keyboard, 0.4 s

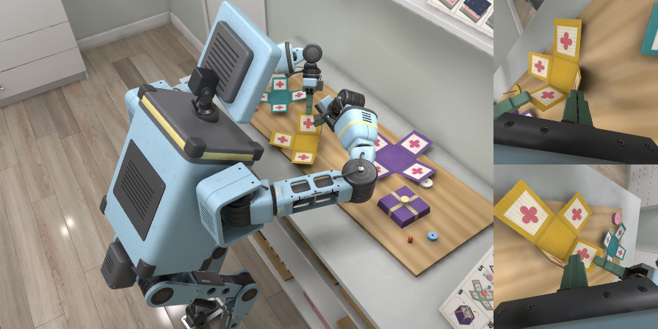R 150 1147 1361, -44 76 47, -53 -64 55, 0. L 131 1176 1465, -11 84 -53, 17 54 82, 0. Base. Camera 1267, -6 70 71, 100 8 0

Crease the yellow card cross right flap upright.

R> a22 r4 s41 e6 L> a41 r2 s4 q26 x1
